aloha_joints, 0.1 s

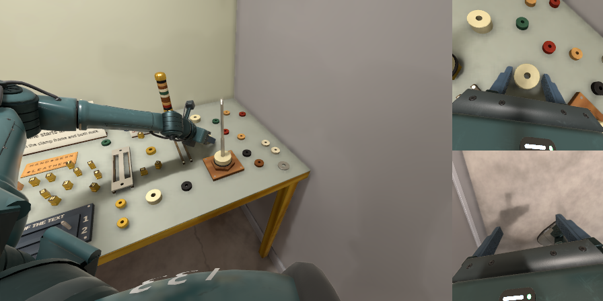R joints 2 21 -128 21 12 2 -121, -32 -372 320, -19 -5 -98, -81 58 13, 110. L joints 93 59 -117 98 -136 33 63, 595 309 839, 70 -9 -71, -13 -99 0, 61. Torso joints 339. Base. Head 21 42. Camera 107 30 1274, 69 27 -67, 36 -93 0
[1.618, 1.022, -2.048, 1.707, -2.375, 0.570, 1.101, 0.55, 0.042, 0.364, -2.239, 0.362, 0.202, 0.030, -2.108, 1.00, 0.339, 0.000, 0.000, 0.000, 0.373, 0.733]

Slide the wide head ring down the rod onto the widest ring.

[1.618, 1.022, -2.048, 1.706, -2.375, 0.570, 1.101, 0.37, 0.042, 0.364, -2.239, 0.362, 0.202, 0.030, -2.108, 1.00, 0.339, 0.000, 0.000, 0.000, 0.372, 0.731]
